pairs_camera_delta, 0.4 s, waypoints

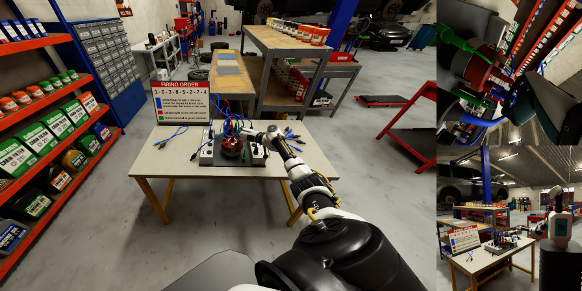R 136 -85 898, -17 -49 85, -98 13 -12, 3, tips 20 34 106, 18 58 108, 6 45 63, -10 43 56, -22 42 51. Base. Head -30 42. Camera 725, 0 -74 -67

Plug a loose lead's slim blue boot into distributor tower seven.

position x=-5 y=+6 z=+7 rotation rx=+1.0 ry=+1.6 rz=-2.5 grip=-3 thumb thumb_x=+1 thumb_y=+24 thumb_z=-15 index index_x=+6 index_y=-24 index_z=-17 middle middle_x=+0 middle_y=+0 middle_z=+0 ring ring_x=+0 ring_y=+0 ring_z=+0 little little_x=+1 little_y=+0 little_z=+0 | base forward=+0 left=+0 turn_left=+0.0
